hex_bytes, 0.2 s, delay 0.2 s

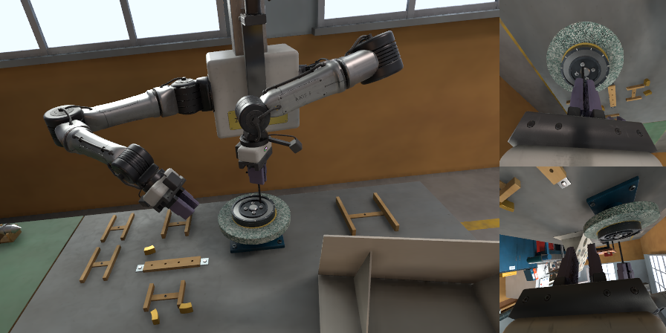R -194 468 633, 68 71 -18, 25 0 97, 19. L -17 431 695, 0 100 0, -40 0 -92, 5. Base. Camera 627, -4 49 87, 100 9 0

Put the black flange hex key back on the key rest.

800800800800800800CCC80A808841800800800FFF800800800
